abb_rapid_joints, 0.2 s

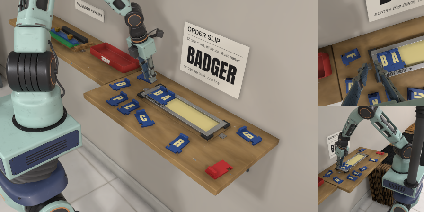R joints -52 38 -49 117 -125 -28 -33, 535 94 74, 31 0 -95, -1 -100 0, 24. Torso joints 426. Base. Camera -285 -796 752, 58 59 -56, 73 -68 6
MoveAbsJ [-52.4,37.5,-48.8,116.9,-125.0,-27.8,-32.8], vmax, fine, tool0;
g_MoveTo 23.8;
Set_torso [425.9];
Set_base [0.0,0.0,0.0];

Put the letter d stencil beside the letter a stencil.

MoveAbsJ [-44.7,32.9,-39.8,118.2,-124.7,-26.6,-53.1], vmax, fine, tool0;
